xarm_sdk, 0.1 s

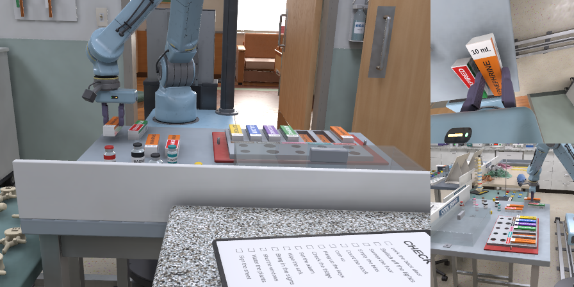R 415 -148 905, 0 0 -100, 0 -100 0, 29. Base. Camera 1495 142 1189, -95 0 -30, -1 100 3
arm.set_servo_cartesian([414.5, -148.0, 905.4, 179.9, -0.1, -0.1])
arm.set_gripper_position(348)
base.move(0.0, 0.0, 0.0)

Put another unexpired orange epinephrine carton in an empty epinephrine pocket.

arm.set_servo_cartesian([414.5, -116.2, 936.2, 179.9, -0.1, -0.1])
arm.set_gripper_position(333)
base.move(0.0, -0.2, 0.0)
